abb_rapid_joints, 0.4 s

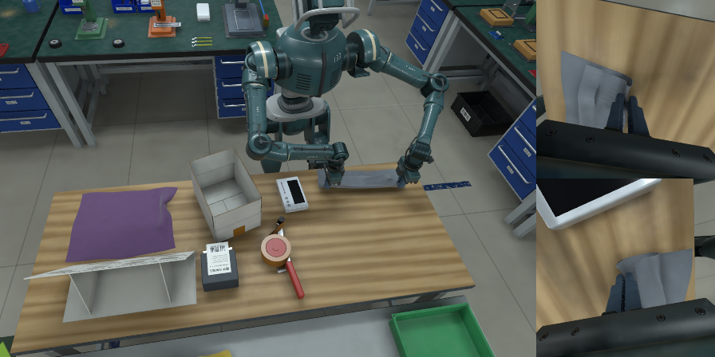R joints 65 16 -91 95 66 -86 1, 388 -5 46, -2 -1 -100, -98 18 2, 2. L joints 70 54 -93 92 -102 72 118, 461 303 46, -1 0 -100, 98 -21 -1, 8. Torso joints 446. Base. Camera 1110 -546 1167, -58 22 -79, 29 96 5
T_ROB_R: MoveAbsJ [64.7,15.5,-90.8,94.6,66.2,-85.6,0.8], vmax, fine, tool0;
T_ROB_R: g_MoveTo 2.1;
T_ROB_L: MoveAbsJ [70.1,54.5,-93.0,92.1,-102.4,72.2,117.8], vmax, fine, tool0;
T_ROB_L: g_MoveTo 8.3;
Set_torso [445.8];
Set_base [0.0,0.0,0.0];

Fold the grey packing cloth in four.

T_ROB_R: MoveAbsJ [66.9,15.9,-90.6,97.1,68.3,-87.0,2.5], vmax, fine, tool0;
T_ROB_R: g_MoveTo 0.9;
T_ROB_L: MoveAbsJ [71.7,56.0,-92.2,94.9,-101.6,74.5,118.5], vmax, fine, tool0;
T_ROB_L: g_MoveTo 5.5;
Set_base [-0.1,-0.1,0.0];
